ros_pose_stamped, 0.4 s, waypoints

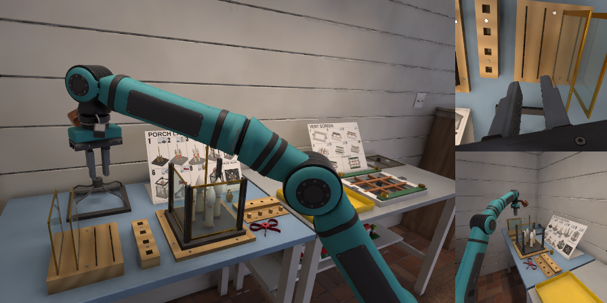R 756 536 265, 0 0 -100, -5 100 0, 22. Base. Camera 78 728 555, 69 -65 -31, -67 -74 7
pose: {position: {x: 0.7557, y: 0.5360, z: 0.2645}, orientation: {x: -0.024, y: 1.000, z: 0.000, w: 0.001}}
gripper: {position: 0.0218}
base: {forward: 0.0000, left: 0.0000, turn_left: 0.000}

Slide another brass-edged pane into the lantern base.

pose: {position: {x: 0.7785, y: 0.6000, z: 0.2245}, orientation: {x: 0.126, y: 0.992, z: -0.002, w: -0.001}}
